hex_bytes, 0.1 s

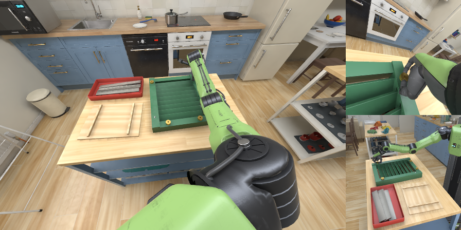R 154 488 708, 0 100 0, 50 0 87, 8, tips 15 32 107, 20 65 109, 6 44 71, -10 41 64. Base. Head -35 52. Camera 541, 0 79 62, 100 0 0

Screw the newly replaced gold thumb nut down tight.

800800800800800800EEC7F77B48157F6841815800800800800800800800800800800800
